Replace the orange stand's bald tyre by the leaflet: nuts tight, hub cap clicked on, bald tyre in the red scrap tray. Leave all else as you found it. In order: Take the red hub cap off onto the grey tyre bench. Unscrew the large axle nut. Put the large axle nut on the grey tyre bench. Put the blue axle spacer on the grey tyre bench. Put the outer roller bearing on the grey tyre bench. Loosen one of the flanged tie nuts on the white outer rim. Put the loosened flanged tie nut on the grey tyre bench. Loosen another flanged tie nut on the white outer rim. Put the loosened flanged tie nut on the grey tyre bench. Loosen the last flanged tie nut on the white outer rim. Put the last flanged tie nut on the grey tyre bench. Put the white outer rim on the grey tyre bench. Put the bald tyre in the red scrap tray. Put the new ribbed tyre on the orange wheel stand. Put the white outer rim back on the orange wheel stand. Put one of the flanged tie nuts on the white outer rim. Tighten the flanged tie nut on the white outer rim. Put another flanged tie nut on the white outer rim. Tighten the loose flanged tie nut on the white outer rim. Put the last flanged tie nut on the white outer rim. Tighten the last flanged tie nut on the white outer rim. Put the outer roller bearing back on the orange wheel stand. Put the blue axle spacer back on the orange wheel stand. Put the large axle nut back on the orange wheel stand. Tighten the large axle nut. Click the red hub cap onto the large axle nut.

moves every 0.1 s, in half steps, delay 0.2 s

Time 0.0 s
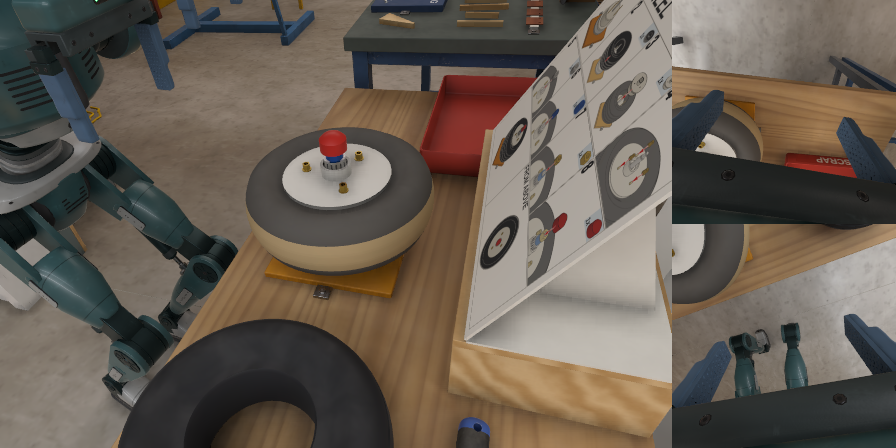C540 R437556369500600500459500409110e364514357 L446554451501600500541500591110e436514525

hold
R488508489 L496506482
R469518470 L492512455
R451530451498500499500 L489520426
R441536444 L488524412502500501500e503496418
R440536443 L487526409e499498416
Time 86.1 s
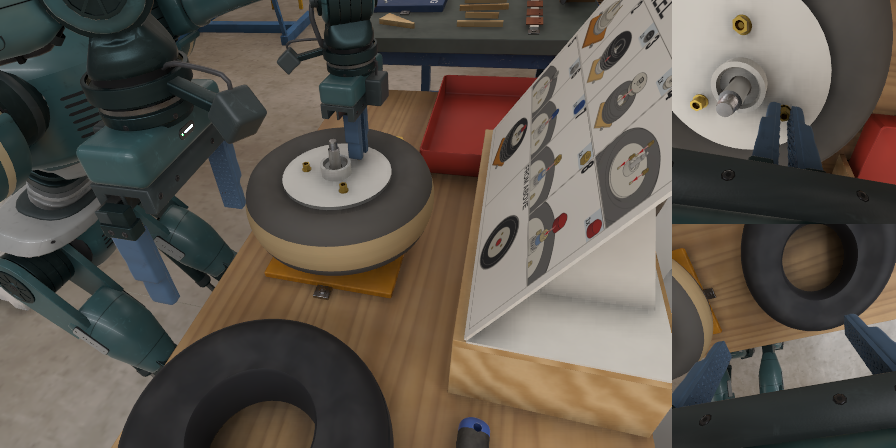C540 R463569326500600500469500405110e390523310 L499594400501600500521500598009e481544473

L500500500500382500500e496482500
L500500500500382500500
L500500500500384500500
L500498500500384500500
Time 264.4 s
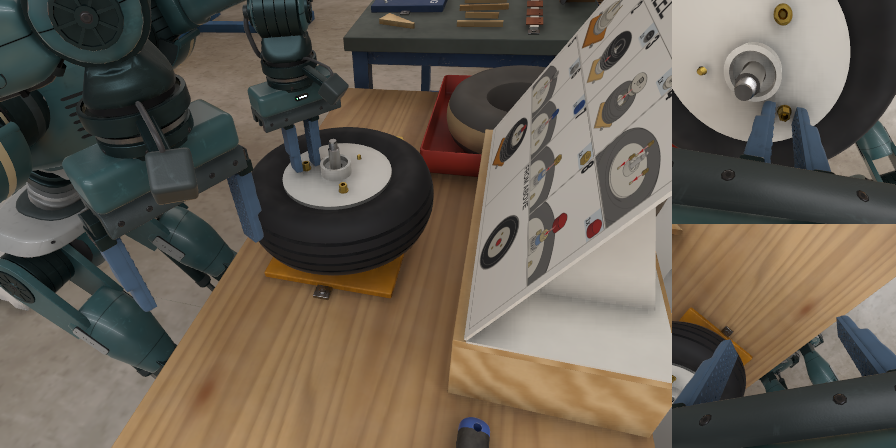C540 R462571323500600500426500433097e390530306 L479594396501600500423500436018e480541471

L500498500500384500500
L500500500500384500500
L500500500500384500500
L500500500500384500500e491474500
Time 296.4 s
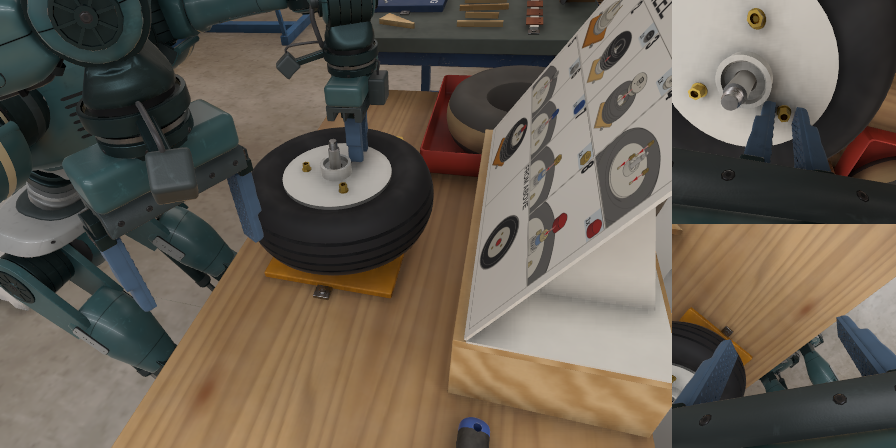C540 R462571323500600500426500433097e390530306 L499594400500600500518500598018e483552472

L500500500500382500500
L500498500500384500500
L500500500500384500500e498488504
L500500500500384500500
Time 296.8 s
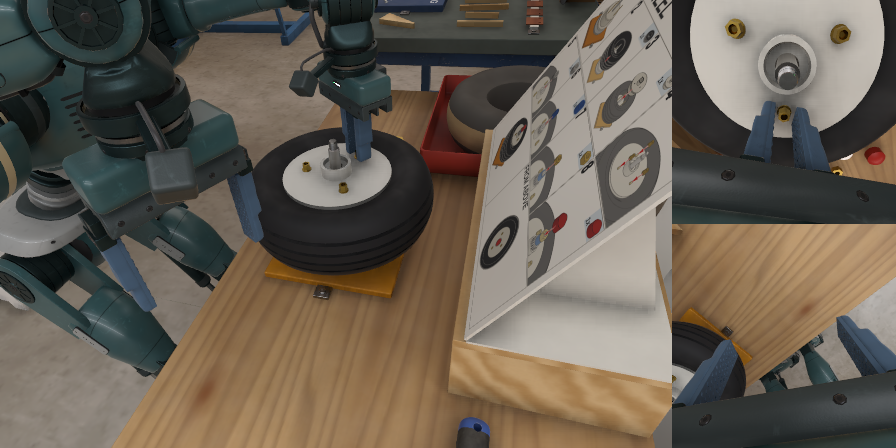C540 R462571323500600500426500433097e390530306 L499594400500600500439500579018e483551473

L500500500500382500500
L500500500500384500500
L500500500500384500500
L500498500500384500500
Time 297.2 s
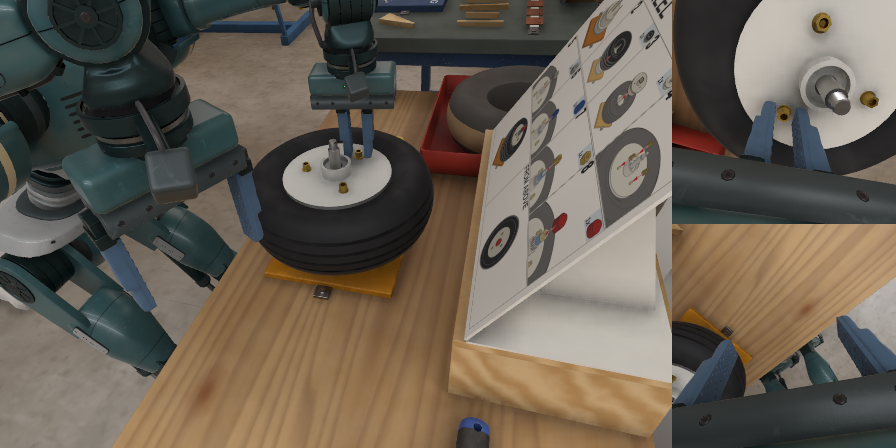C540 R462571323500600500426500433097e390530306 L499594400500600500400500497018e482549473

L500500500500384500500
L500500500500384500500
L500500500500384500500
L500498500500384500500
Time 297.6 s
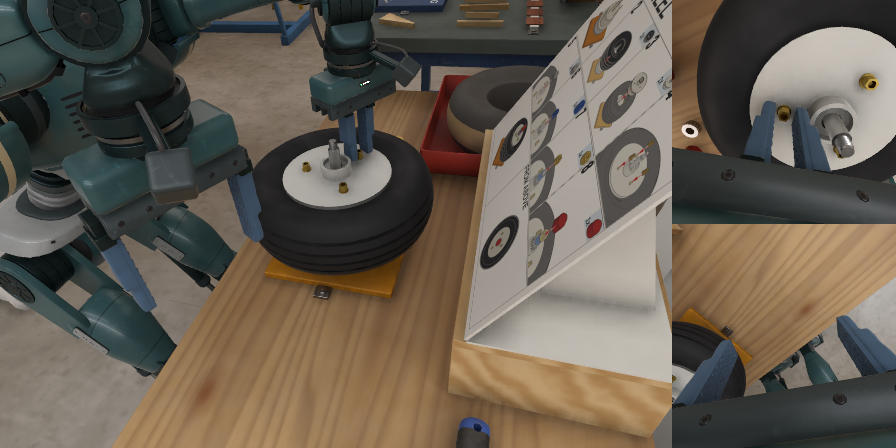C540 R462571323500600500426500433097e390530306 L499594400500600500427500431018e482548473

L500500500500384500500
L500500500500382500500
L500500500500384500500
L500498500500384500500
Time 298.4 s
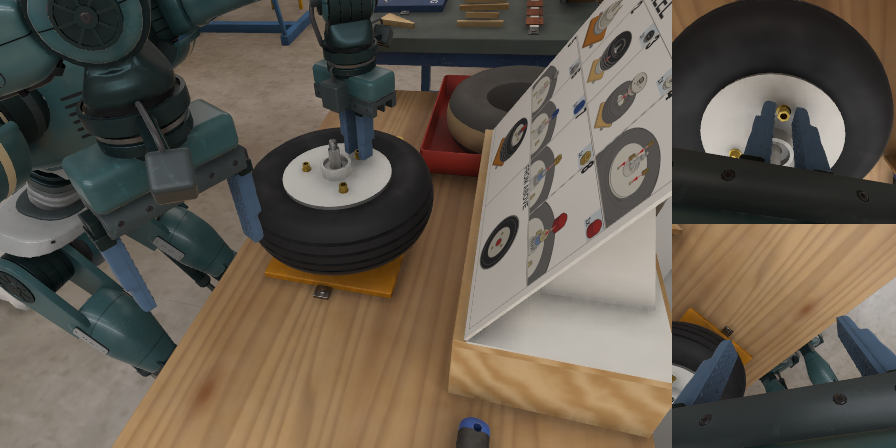C540 R462571323500600500426500433097e390530306 L499594400501600500576499435018e481545473

L500500500499430502500
L502500501500470500500
hold
hold
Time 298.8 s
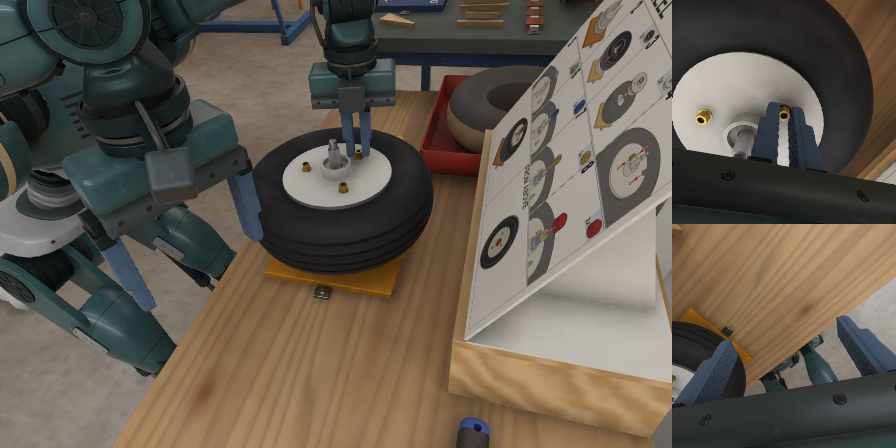C540 R462571323500600500426500433097e390530306 L499593400500600500600500492009e481542473

hold
hold
L500500500500524500500
L500500500500550500500
L500500500500578500500
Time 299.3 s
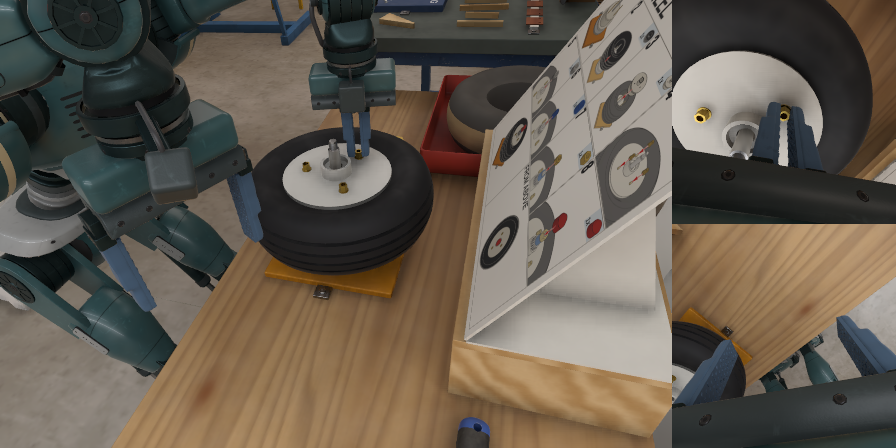C540 R462571323500600500426500433097e390530306 L499593400500600500600499491009e481542473

L500500500500600500500
L500500500500614500500
L500500500500616500500
L500500500500616500500
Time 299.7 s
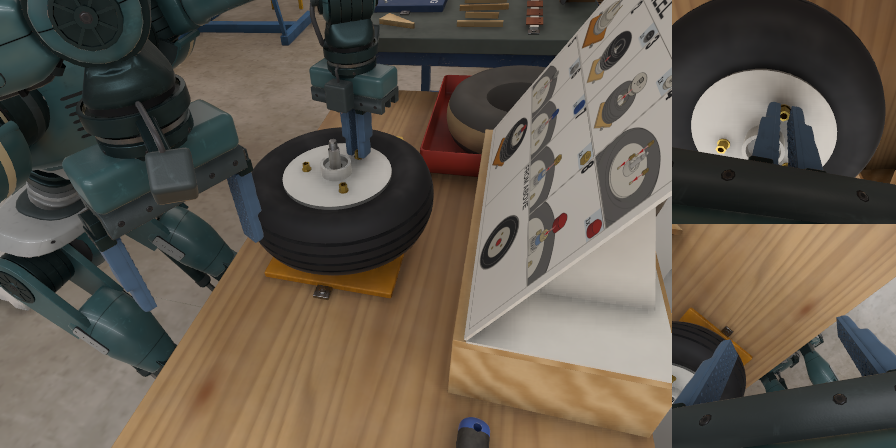C540 R462571323500600500426500433097e390530306 L499593400500600500577500436009e481543473

L500500500500616500500
L500500500500616500500
L500500500498616499500
L500500500498616499500
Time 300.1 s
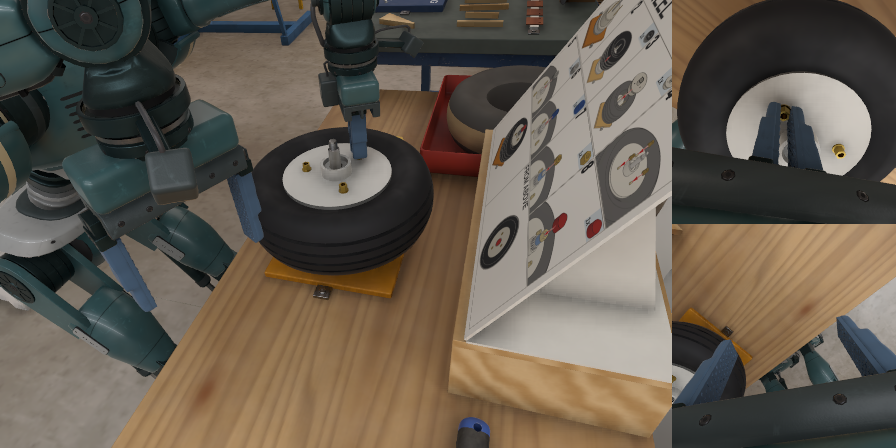C540 R462571323500600500426500433097e390530306 L499593400500600500504500400009e482546473

L500500500498618499500
L500500500500618500500
L500500500500616500500
L500500500500614500500
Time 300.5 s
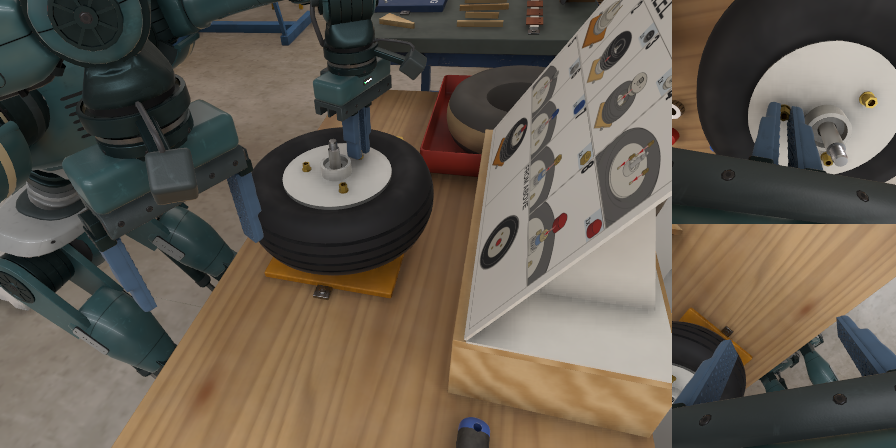C540 R462571323500600500426500433097e390530306 L499593400500600500421500438009e482548473

L500500500500616500500
L500500500498616499500
L500500500498616499500
L500500500500616500500e499498502
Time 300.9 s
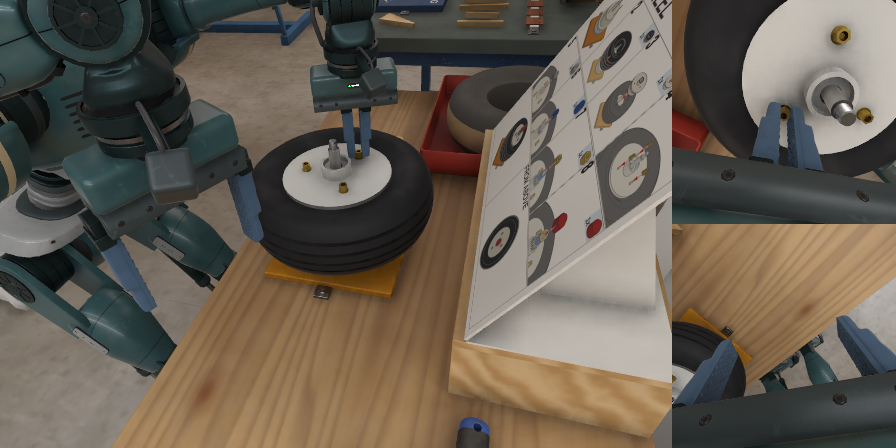C540 R462571323500600500426500433097e390530306 L499594400500600500400500506009e482550473

L500500500500616500500
L500500500500616500500
L502500501500616500500
L502500501498618499500
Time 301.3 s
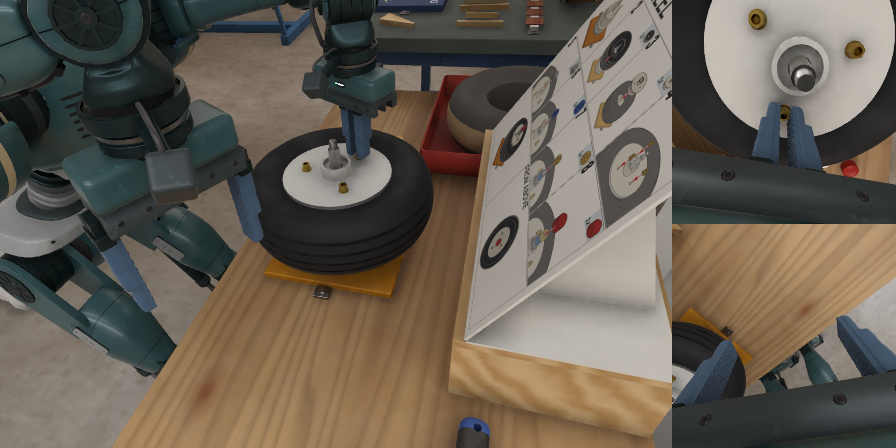C540 R462571323500600500426500433097e390530306 L499594400500600500446500584009e482550473

L502500501498618499500
L500500500500616500500
L500500500500608500510
L501500498500568500509
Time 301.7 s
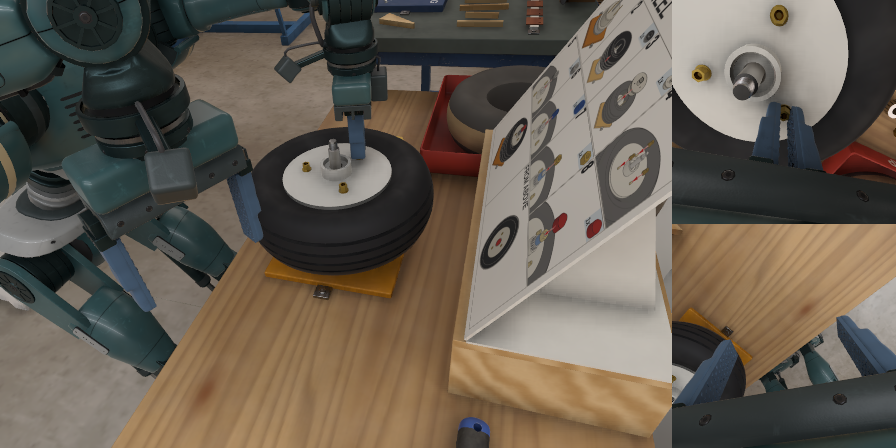C540 R462571323500600500426500433097e390530306 L499594400500600500526500596009e483552473

L500500500500522500500
L500500500500482500500
L500500500500452500500
L500500500500422500500
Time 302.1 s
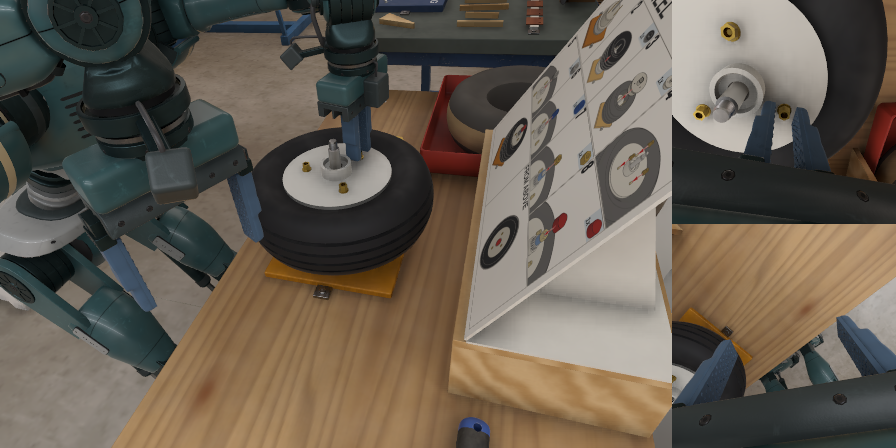C540 R462571323500600500426500433097e390530306 L499594400500600500549500587018e483552472

L500500500500398500500
L500500500500386500500
L500500500500384500500
L500500500500384500500
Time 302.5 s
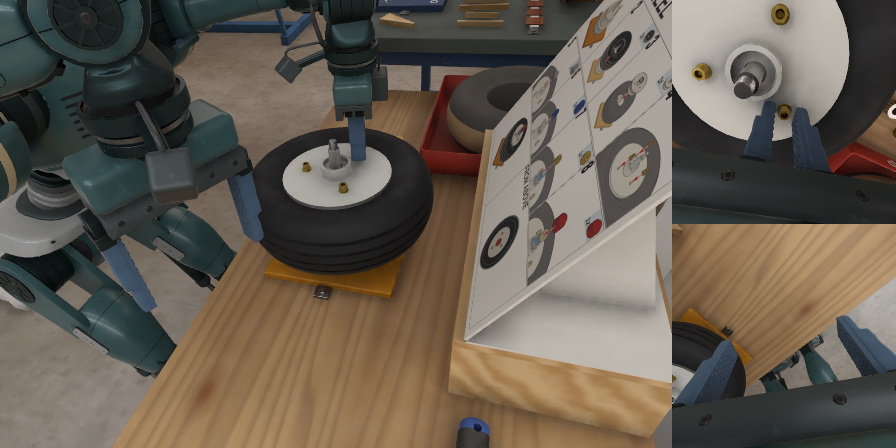C540 R462571323500600500426500433097e390530306 L499594400500600500484500599018e483552473

L500500500500382500500
L500500500500382500500
L500500500500384500500
L500500500500384500500e498486499
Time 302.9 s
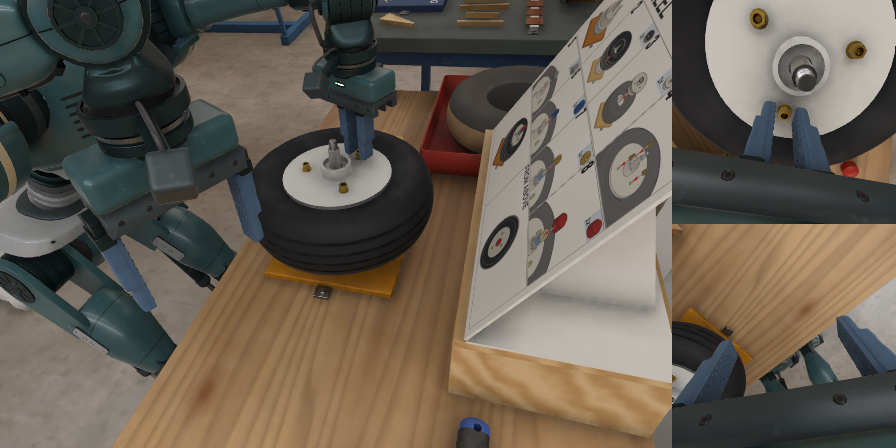C540 R462571323500600500426500433097e390530306 L499594400500600500422501563018e483551473

L500500500500384500500
L500500500499384502500
L500500500499384502500
L500500500500384500500
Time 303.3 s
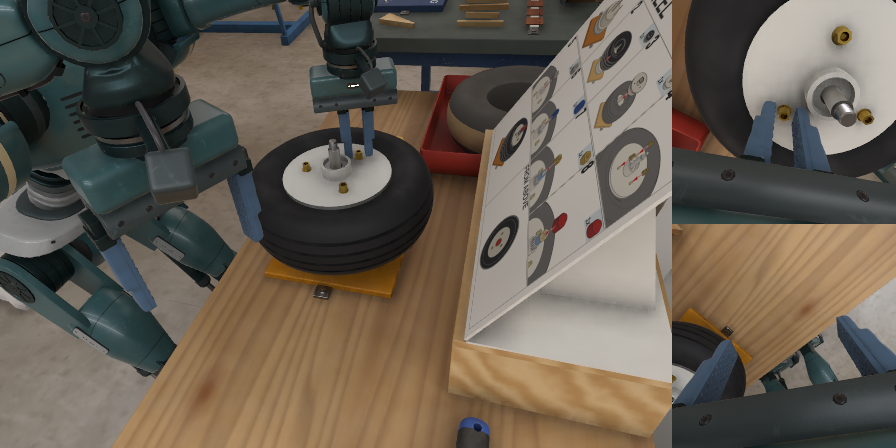C540 R462571323500600500426500433097e390530306 L499594400500600500403500474018e482549473

L500500500500384500500
L500500500500384500500
L500500500502382501500
L500500500502382501500
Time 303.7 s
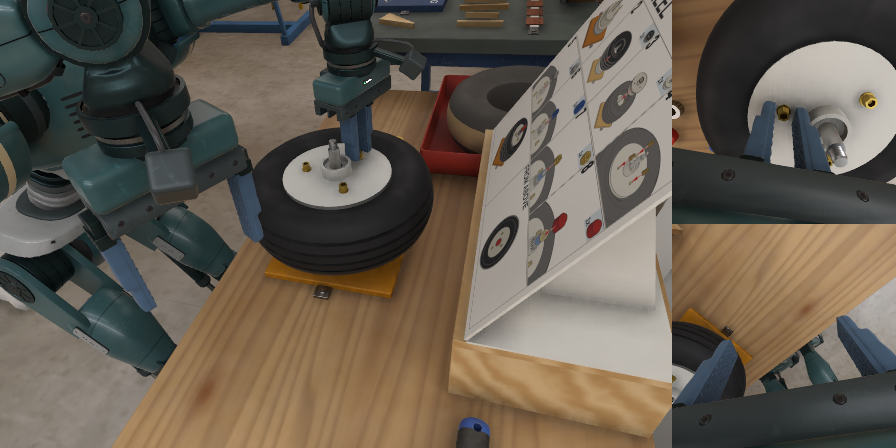C540 R462571323500600500426500433097e390530306 L499594400501600499454500411018e482547473

L500500500500384500500
L500500500500384500500
L500500500500384500500
L500500500500384500500
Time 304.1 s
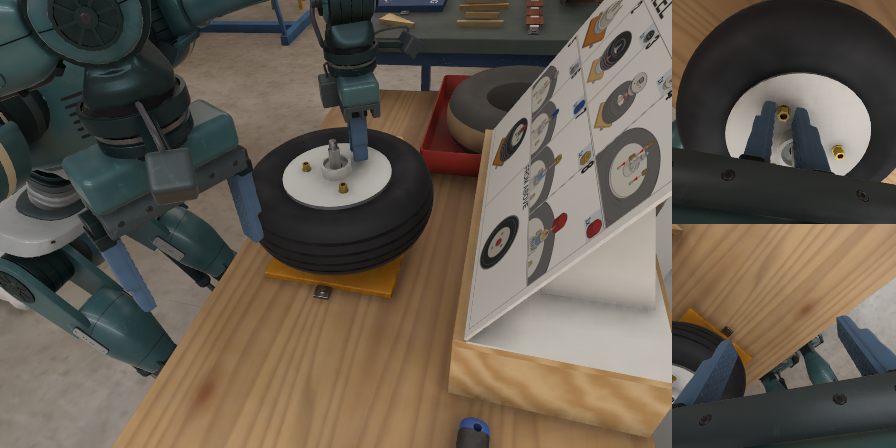C540 R462571323500600500426500433097e390530306 L499594400500600500526500403018e482546473

L500500500500384500500
L500500500500384500500
L500500500500390500482
L500500500500430500500
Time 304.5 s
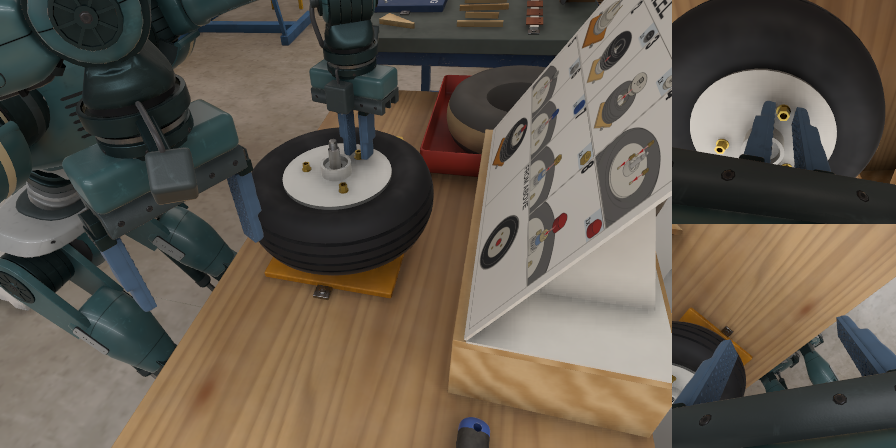C540 R462571323500600500426500433097e390530306 L499594400501600500589499454018e481544473

L500500500499472502500
hold
hold
hold
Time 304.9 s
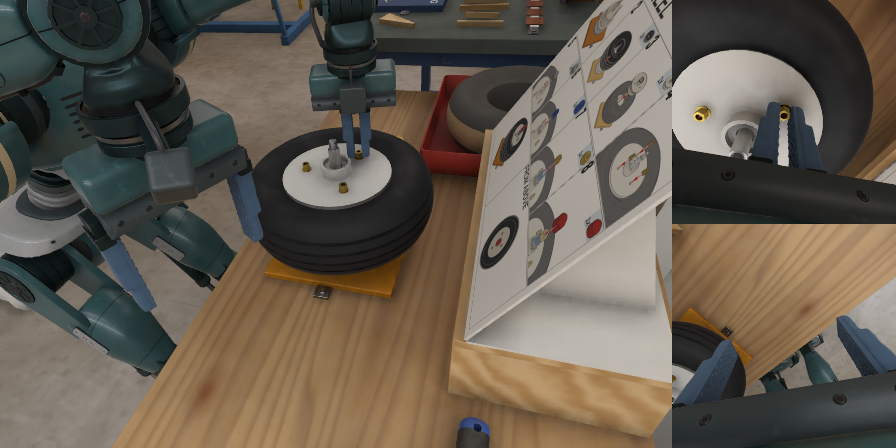C540 R462571323500600500426500433097e390530306 L499594400500600500600500495010e481543473

hold
L500500500501540498500
L500500500501582498500
L500500500500606500500
L500500500500612500500
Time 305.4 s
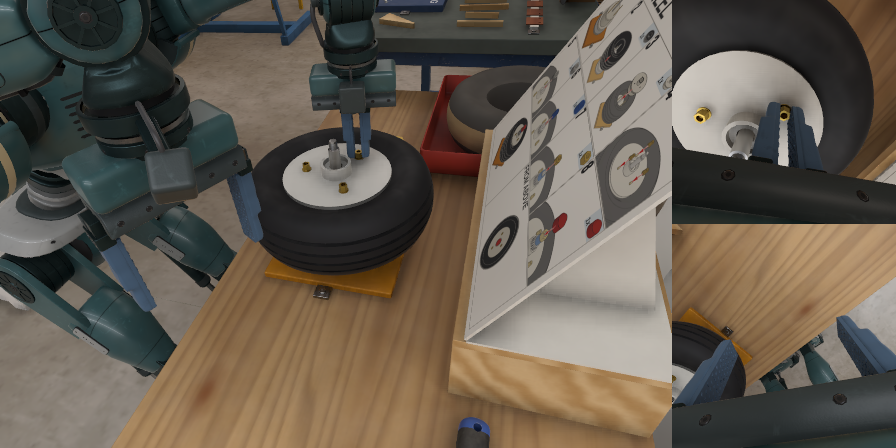C540 R462571323500600500426500433097e390530306 L499594400500600500599500485010e481543473

L500500500500616500500
L500500500500616500500
L500500500500616500500
L500500500498616499500e502502501
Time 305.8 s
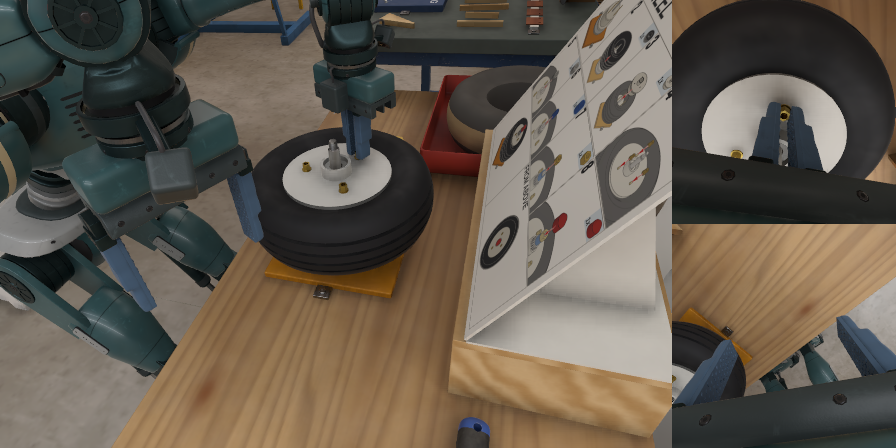C540 R462571323500600500426500433097e390530306 L499594400500600500559500419009e482545473

L500500500498616499500
L500500500500618500500
L500500500500616500500
L500500500500616500500
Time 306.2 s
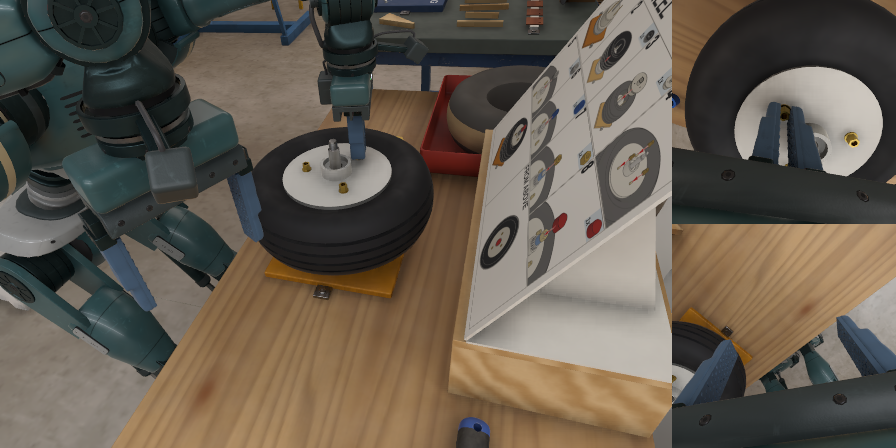C540 R462571323500600500426501433097e390530306 L499594400501600500480500402009e482546473

L500500500500616500500
L500500500500618500500
L500500500500618500500
L500500500500616500500
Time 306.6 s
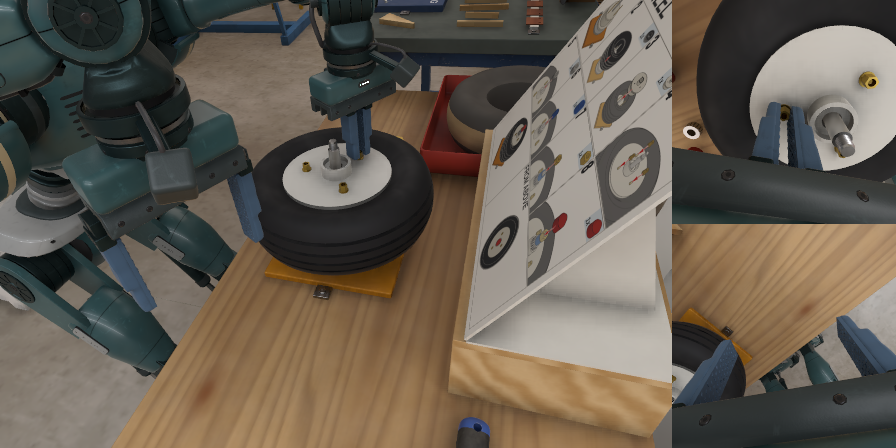C540 R462571323500600500426500433097e390530306 L499594400500600500409500459009e482549473

L500500500500616500500
L500500500500616500500
L500500500500616500500
L500500500500618500500
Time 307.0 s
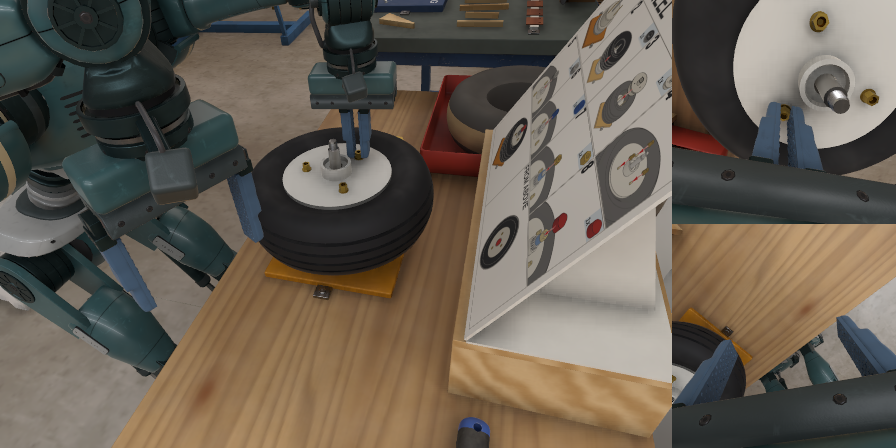C540 R462571323500600500426500433097e390530306 L499594400500600500405500530009e482550473

L500500500500618500500
L500500500500616500500
L500500500500616500500
L500500500500616500500
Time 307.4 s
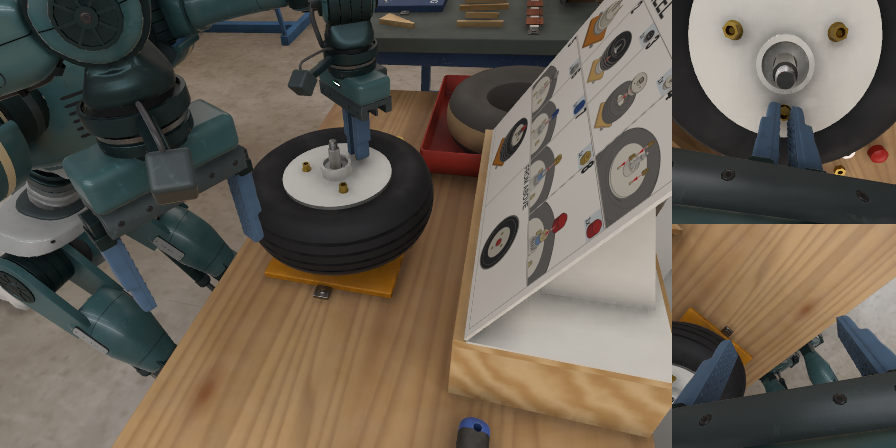C540 R462571323500600500426500433097e390530306 L499594400500600500459500591009e483551473

L500500500500616500500
L500500500500608500510
L500500500500570500509
L500500500500520500500
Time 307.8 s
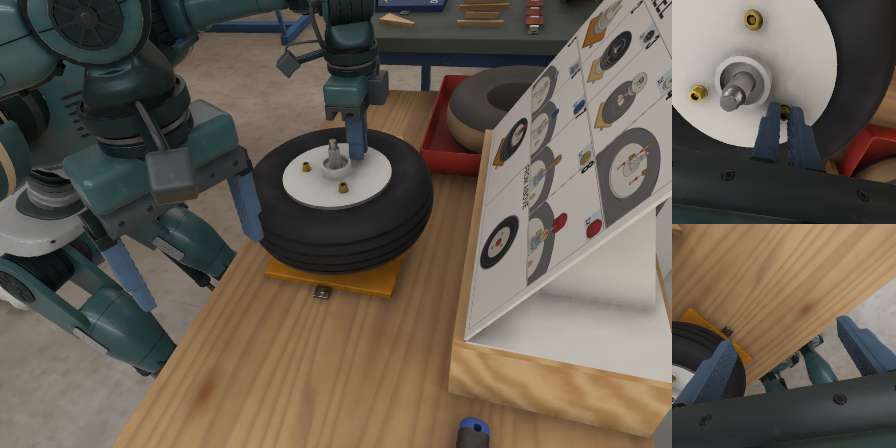C540 R462571323500600500426500433097e390530306 L499594400500600500549500587009e483553472

L500500500500466500500
L500500500500424500500
L500500500500398500500
L500500500500388500500e498488504
